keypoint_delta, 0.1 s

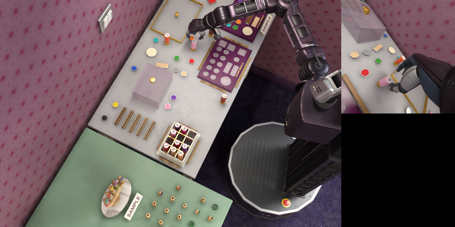R 133 1692 1002, -1 100 0, -99 -1 12, 23, tips 13 15 104, 12 64 105, 5 37 63, -8 34 55, -18 33 50. Base. Camera 1801, 1 94 35, 100 -2 0

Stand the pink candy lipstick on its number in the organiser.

R500514500504500499495500500t500499500i500500500m500500500r500500499l500500500 B500500500
